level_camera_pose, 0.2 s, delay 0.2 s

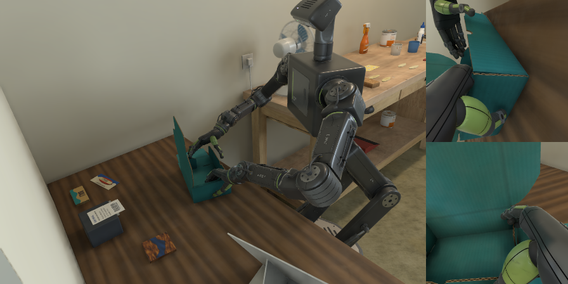R -99 706 1124, -8 64 -76, -99 -12 0, 96, tips 15 -23 117, 21 117 118, 3 117 119, -12 117 115, -29 114 95. L -66 753 932, -60 80 -5, 19 8 -98, 4, tips 15 -39 123, 21 -59 125, 4 -58 125, -12 -60 120, -27 -59 109. Base. Camera 778, -5 49 87, 100 10 0
R475677531492564424401488500096t500500500i500500500m500500500r500500500l500500500 L484688483440580495519508402004t500500500i500500500m500500500r500500500l500500500 B500500500

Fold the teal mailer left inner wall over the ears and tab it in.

R475677531493564424401489500096m500497503r496515492 L483690482439579494519507402000t501486494i499510496m500505498r500501500l500501500
